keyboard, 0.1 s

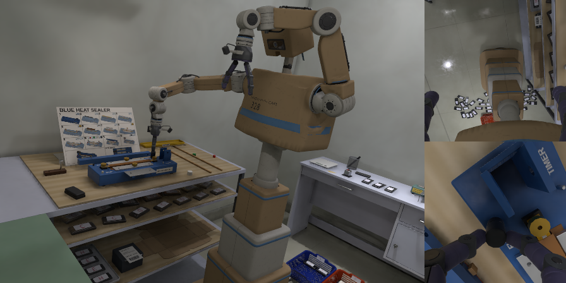R -244 493 1500, 0 100 0, 14 0 -99, 19, tips 0 -17 146, 0 18 147. L 102 74 1093, 0 100 0, -59 0 81, 126, tips 0 75 146, 0 -74 147. Base. Camera 600, 4 25 97, 99 -15 0

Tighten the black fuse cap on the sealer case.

R> e12 x15
